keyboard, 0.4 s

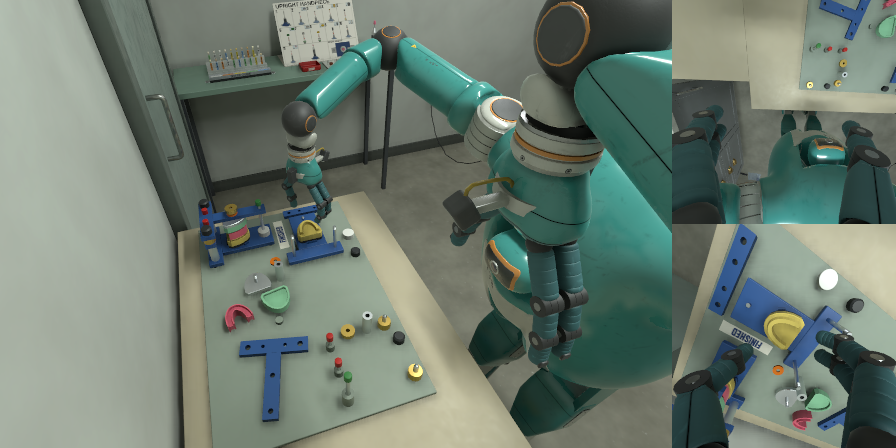R -85 593 732, 0 100 0, 80 0 -60, 68, tips 0 -43 145, 12 43 146, -12 42 146. L 155 301 248, 0 100 0, -30 0 95, 126, tips 0 75 145, 12 -74 147, -12 -74 147. Base. Camera 707, -2 66 75, 100 2 0

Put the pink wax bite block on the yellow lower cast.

R> a31 r13 s48 e41
